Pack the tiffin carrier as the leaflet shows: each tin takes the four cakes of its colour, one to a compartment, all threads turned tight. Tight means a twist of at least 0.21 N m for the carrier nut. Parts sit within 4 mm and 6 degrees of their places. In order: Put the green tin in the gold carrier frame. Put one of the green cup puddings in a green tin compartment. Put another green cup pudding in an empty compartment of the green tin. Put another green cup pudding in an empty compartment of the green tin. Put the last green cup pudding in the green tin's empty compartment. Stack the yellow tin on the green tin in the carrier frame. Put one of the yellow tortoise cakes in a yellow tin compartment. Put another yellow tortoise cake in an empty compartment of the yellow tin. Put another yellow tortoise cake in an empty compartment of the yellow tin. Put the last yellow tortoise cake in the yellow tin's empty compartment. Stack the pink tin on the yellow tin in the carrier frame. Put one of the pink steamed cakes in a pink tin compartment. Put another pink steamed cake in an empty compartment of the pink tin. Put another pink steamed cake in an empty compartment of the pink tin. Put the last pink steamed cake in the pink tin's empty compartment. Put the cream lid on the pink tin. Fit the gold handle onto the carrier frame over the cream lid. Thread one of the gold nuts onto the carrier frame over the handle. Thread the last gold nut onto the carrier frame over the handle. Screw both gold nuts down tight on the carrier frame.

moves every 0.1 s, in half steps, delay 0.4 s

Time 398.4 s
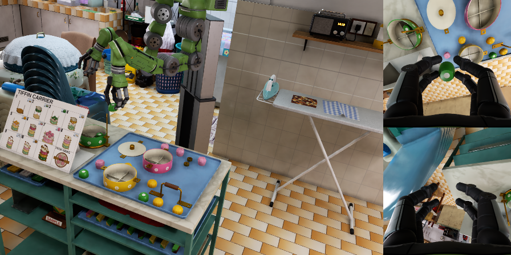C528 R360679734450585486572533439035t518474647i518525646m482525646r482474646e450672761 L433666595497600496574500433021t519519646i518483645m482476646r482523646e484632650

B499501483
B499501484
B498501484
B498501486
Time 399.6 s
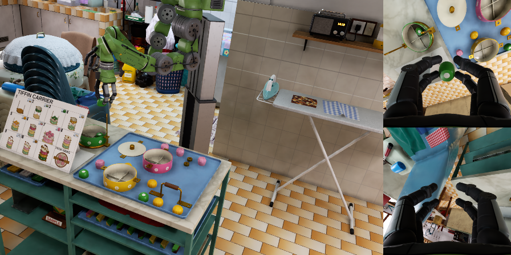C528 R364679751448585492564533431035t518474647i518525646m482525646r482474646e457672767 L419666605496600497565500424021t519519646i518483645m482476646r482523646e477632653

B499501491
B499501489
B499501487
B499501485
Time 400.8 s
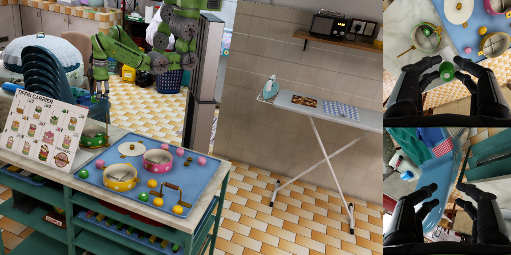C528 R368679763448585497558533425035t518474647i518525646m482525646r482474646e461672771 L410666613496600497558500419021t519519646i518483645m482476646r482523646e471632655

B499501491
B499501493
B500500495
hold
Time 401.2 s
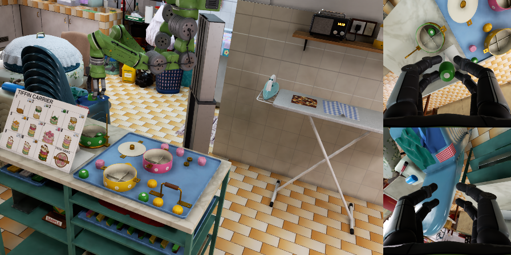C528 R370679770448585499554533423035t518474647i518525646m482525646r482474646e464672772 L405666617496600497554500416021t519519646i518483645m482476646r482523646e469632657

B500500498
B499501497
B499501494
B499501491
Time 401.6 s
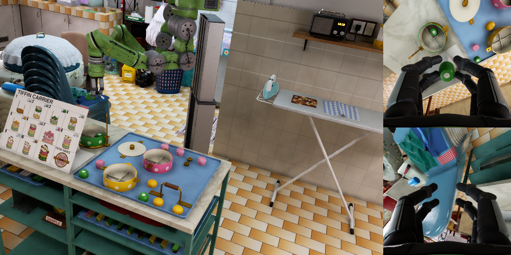C528 R372678772447585500553533421035t518474647i518525646m482525646r482474646e466672773 L403666619496600497552500415021t519519646i518483645m482476646r482523646e468632658

B499501488
B499501486
B498501485
B498501484
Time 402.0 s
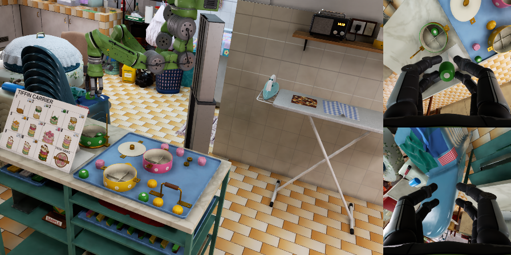C528 R372679774448585501552533421035t518474647i518525646m482525646r482474646e466672774 L402666620496600497552500414021t519519646i518483645m482476646r482523646e467632658

B498501483
B499501483
B499501483
B498501484
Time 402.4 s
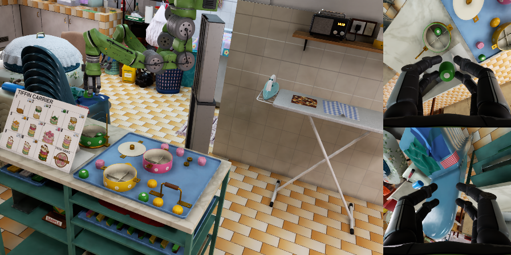C528 R375679779448585503549533419035t518474647i518525646m482525646r482474646e469672775 L399666624496600498548500412021t519519646i518483645m482476646r482523646e465632659

B498501485
B499501487
B499501489
B499501492
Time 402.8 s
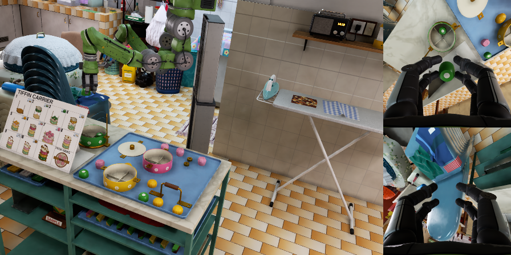C528 R378678785448585506544533417035t518474647i518525646m482525646r482474646e472672777 L394666630496600498544500410021t519519646i518483645m482476646r482523646e462632661

B499500494
hold
hold
B500501499
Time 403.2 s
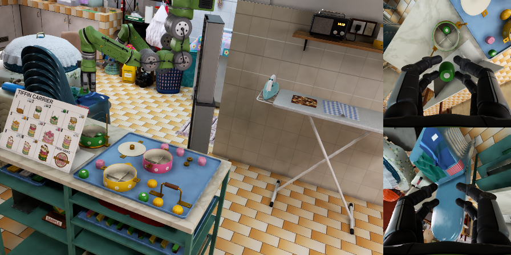C528 R381679790448585508541533415035t518474647i518525646m482525646r482474646e474672778 L391666634496600498540500408021t519519646i518483645m482476646r482523646e460631663

hold
hold
hold
hold
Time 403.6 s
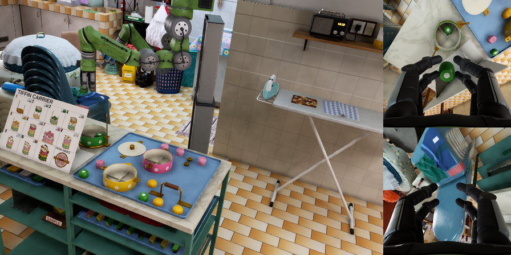C528 R382679791448585508540533414035t518474647i518525646m482525646r482474646e475672778 L390666635496600498539500408021t519519646i518483645m482476646r482523646e460632664

hold
hold
hold
hold
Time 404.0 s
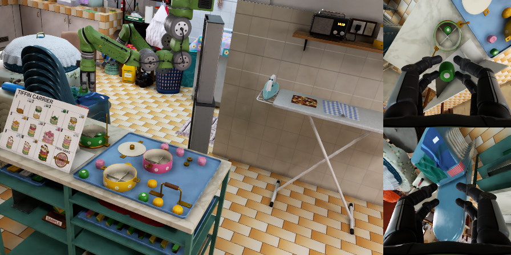C528 R382679791448585508540533414035t518474647i518525646m482525646r482474646e475672778 L390666635496600498539500408021t519519646i518483645m482476646r482523646e460632663

hold
hold
hold
hold
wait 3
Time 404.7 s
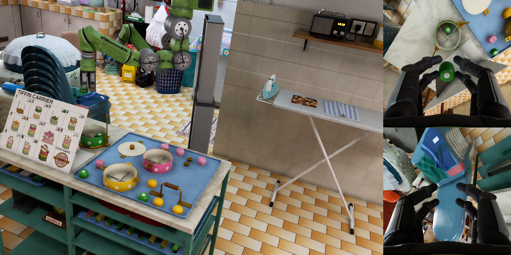C528 R382679791448585508540533414035t518474647i518525646m482525646r482474646e475672778 L390666635496600498539500408021t519519646i518483645m482476646r482523646e460632663

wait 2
L502510501
L504528500
L504562500e509536504
L503592499e513550506
Re500498500 L503614499e515564506
L503624499
L504630502
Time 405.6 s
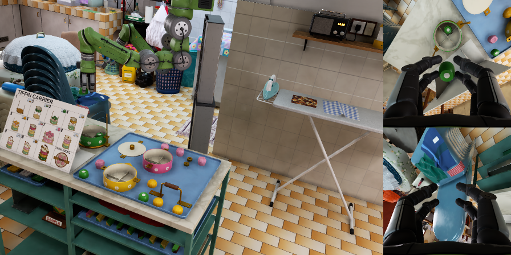C528 R382679792448585508540533414035t518474647i518525646m482525646r482474646e475672778 L390669635496600498539500408021t519519646i518483645m482476646r482523646e460634663

L505634502
L502622501
L502614501
L502594501
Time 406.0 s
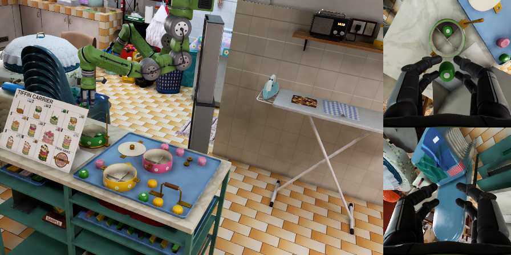C528 R382678792448585508540533414035t518474647i518525646m482525646r482474646e475672778 L390692635496600498539500408021t519519646i518483645m482476646r482523646e463645664

L502574501
L502552501
L504538502
L502518501t500502500i500498501m500504499r500496499
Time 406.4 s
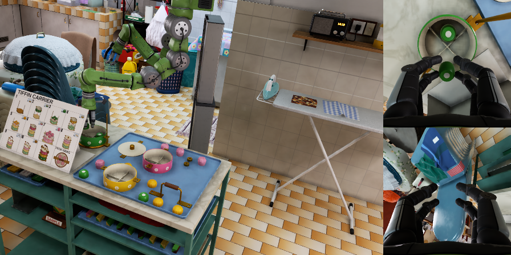C528 R382679791448585508540533414035t518474647i518525646m482525646r482474646e475672778 L391719635497600498539500408021t519519646i518483645m482476646r482523646e464656665

L503506499t500506501i500493502m500499500r500501500
Lt500508501i500490502m500496500r500504500
Lm500496500r500504500
Li500495500m500497500r500503500
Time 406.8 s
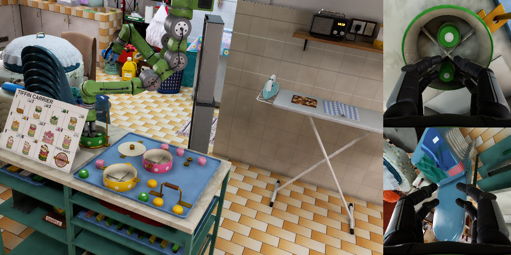C528 R382679791448585508540533414035t518474647i518525646m482525646r482474646e475672778 L390732635496600498539500408021t519519646i518483645m482476646r482523646e464659665

hold
L502498501r500502500
Lr500502500
Lr500503500
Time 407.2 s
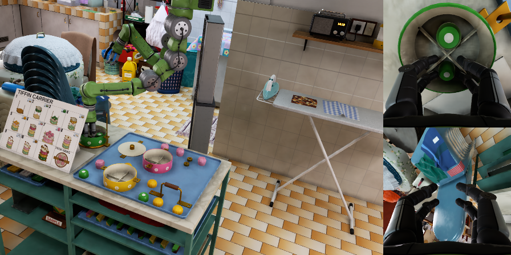C528 R382679791448585508540533414035t518474647i518525646m482525646r482474646e475672778 L391733635496600498539500408037t519527646i518474647m482473646r482526646e464659665

hold
Lt500502500i500499500m500497500r500504500
L502492501
L502482501i500499500r500505500
L500462500m500497500
L501442498t500503500i500497500m500496500r500505500
L503414499m500498500r500502500
L504392502r500500501
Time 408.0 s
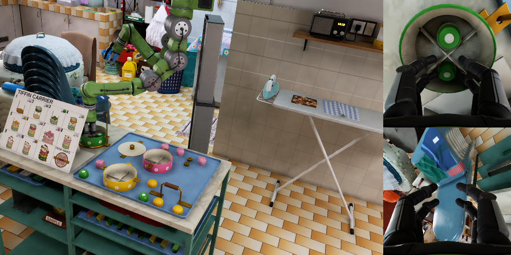C528 R382679792448585508540533414035t518474647i518525646m482525646r482474646e475672778 L391732635496600498539500408042t519529647i518471647m482472646r482529646e464659665

L502380501r500499500
L503376499501504498500
L505374489501514498500r500499500
L507378475500530500500
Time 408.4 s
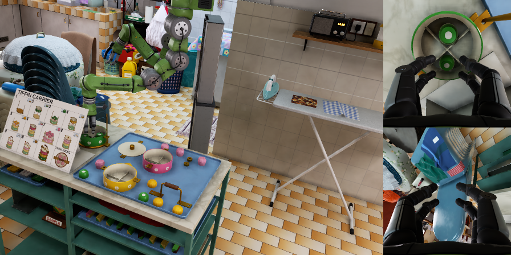C528 R382679791448585508540533414035t518474647i518525646m482525646r482474646e475672778 L391720635495600498539500408046t519531647i518469647m482468646r482533646e465657665

L512388453500556500500e485424476
L519400432500578500500
L524412421500590500500
L523426418500594500500
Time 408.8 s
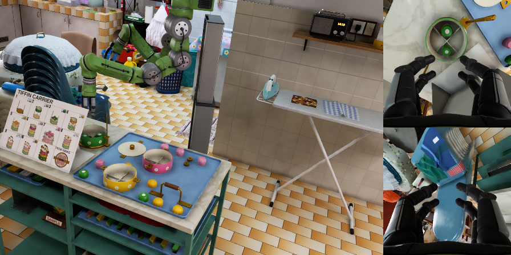C528 R382679792448585508540533414035t518474647i518525646m482525646r482474646e475672778 L391694634495600498535500406048t519532647i518468647m482468646r482532646e464649665

L523450418499598502500
L523472418499598502500e486456452
L523488418499596502500
L521494418501596503500
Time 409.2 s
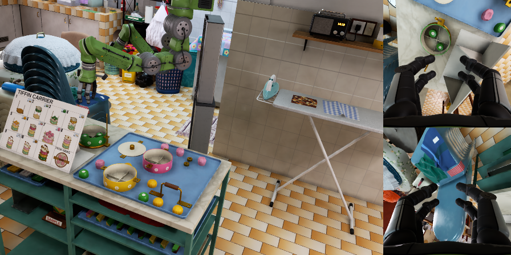C528 R382679792448585508540533414035t518474647i518525646m482525646r482474646e475672778 L394673621493600501484500401048t519532647i518468647m482468646r482532647e462633658

L522498420501596503500e480468445
L522498420499596502500e478484442
L522498420499596502500e476490441
Re500496500 L522502420500596500500e478490442
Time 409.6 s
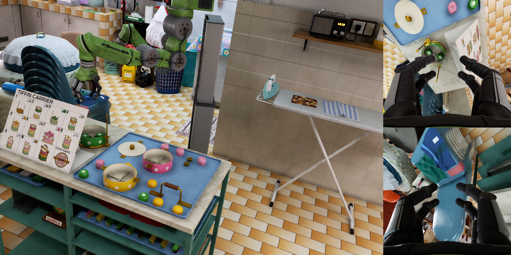C528 R382679791448585508540533414035t518474647i518525646m482525646r482474646e475673778 L399666604495600507423500436048t519532647i518468647m482468646r482532647e459622648

L522510420500596500500e479492443
L521522422499596502500e481498448
Re500498500 L520556430499588502500e484518456
L518584440498576499500
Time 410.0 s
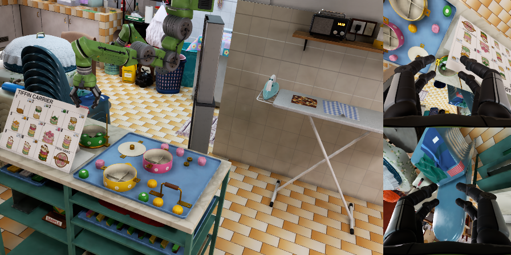C528 R382679791448585508540533414035t518474647i518525646m482525646r482474646e475673778 L403666586500599511400500502048t519532647i518468647m482468646r482532647e455616635

L513596455497558501500
L509592469497542501500
L506566481497528503500
L502540490497516503500
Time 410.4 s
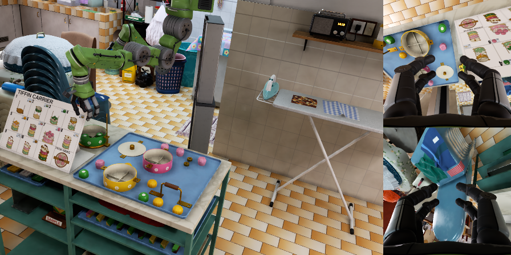C528 R382679791448585508540533414035t518474647i518525646m482525646r482474646e475673778 L407672569508599510424499565048t519532647i518468647m482468646r482532647e451615623

L501518498
hold
hold
hold
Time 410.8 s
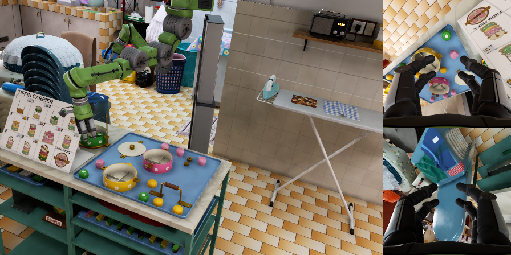C528 R382679791448585508540533414035t518474647i518525646m482525646r482474646e475672778 L410690561511599508450499586048t519532647i518468647m482468646r482532647e449619618

hold
hold
L502498505
hold
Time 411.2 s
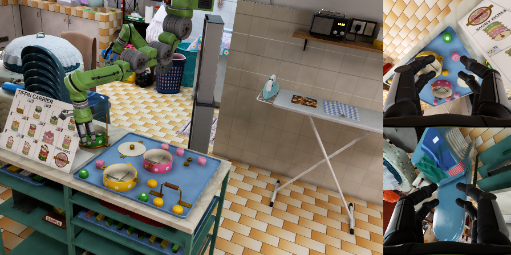C528 R382679791448585508540533414035t518474647i518525646m482525646r482474646e475672778 L410692560511599506452500588048t519532647i518468647m482468646r482532647e449621618

hold
hold
hold
R502506501e498508499 L501506503e496506498
R502520501e497522501 L501518503e496520498
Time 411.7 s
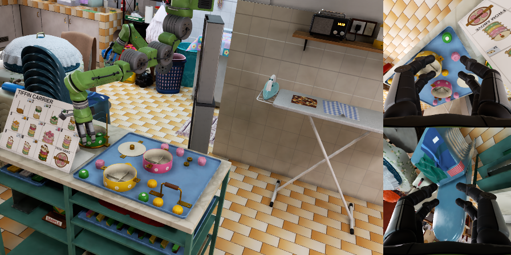C528 R382679791448585508540533414035t518474647i518525646m482525646r482474646e475672778 L409692561510599506452500588048t519532647i518468647m482468646r482532647e449621618

R503536503e497536501 L503532503e496534498
R503546503e500544500 L504544502e498542499
R501554503e504546500 L504554502e496548498
R502552501e504544500 L501550503e496548498
R502544501e500542500 L501542503e496544498
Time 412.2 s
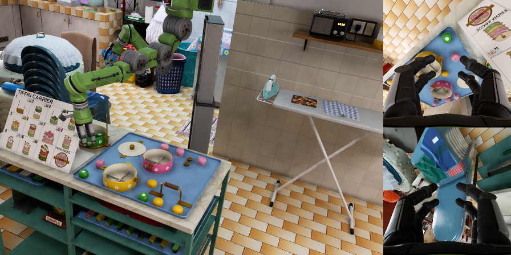C528 R382681791448585508540533414035t518474647i518525646m482525646r482474646e475674778 L409695561510599506452500588048t519532647i518468647m482468646r482532647e449623618

R504544502e500542500 L503540503e498542499
R503542503e497542501 L504538502e498542499
R503540503e497544501 L504538502e498542499
R501540503e496544500 L503540503e498542499
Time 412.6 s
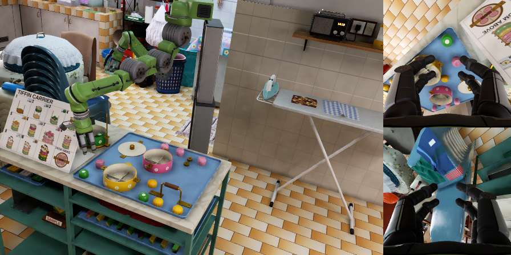C528 R382692791448585508540533414035t518474647i518525646m482525646r482474646e476684778 L409706561510599506452500588048t519532647i518468647m482468646r482532647e449633618

R501542503e497544501 L503542503e498544499
R502538501e496542500 L501536503e498540499
R502528501e491538500 L502524501e498534499
Re491522500 L503510503
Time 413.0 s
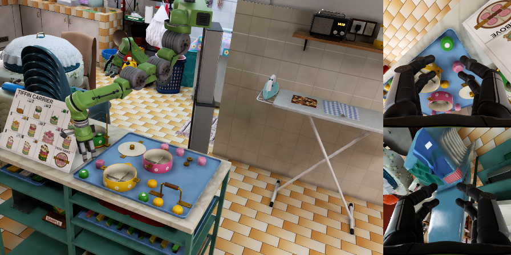C528 R383701791448585508540533414035t518474647i518525646m482525646r482474646e477693778 L409714561510599506452500588048t519532647i518468647m482468646r482532647e449642618

L503500503
R503498503
hold
hold
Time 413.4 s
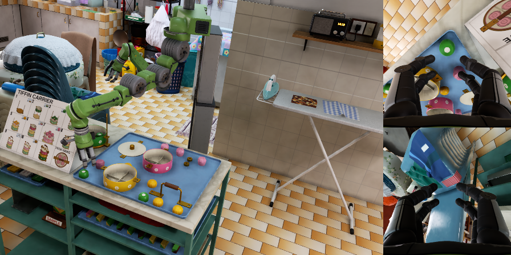C528 R382709791448585508540533414035t518474647i518525646m482525646r482474646e476702778 L409723561510599506452500588048t519532647i518468647m482468646r482532647e449651618

L503510503
L503522503
L505538502
L505546502498502499500
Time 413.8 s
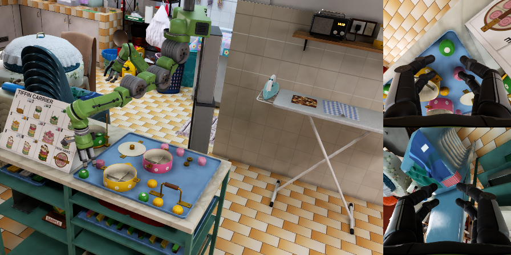C528 R383709791448585508540533414035t518474647i518525646m482525646r482474646e475703778 L410723561510599506452500588048t519532647i518468647m482468646r482532647e449652618

L505542504
L503528503t500497500i500503500m500502500r500497500
L502514501t500492500i500508500m500508500r500491500
L503508503t500488500i500512500m500512500r500488500
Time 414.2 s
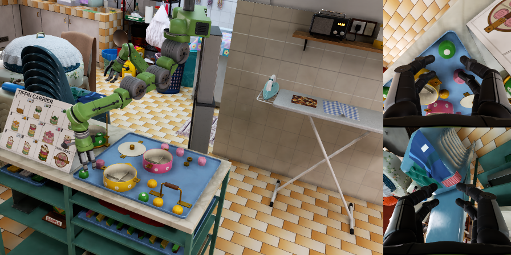C528 R382709791448585508540533414035t518474647i518525646m482525646r482474646e475703778 L410728561511599506452500588048t519532647i518468647m482468646r482532647e449653618

Lt500488500i500512500m500512500r500488500
Lt500501500i500500499m500511500r500489500
Lt500496498i500507498m500501499r500498499
Lt500494497i500510496m500502498r500498497
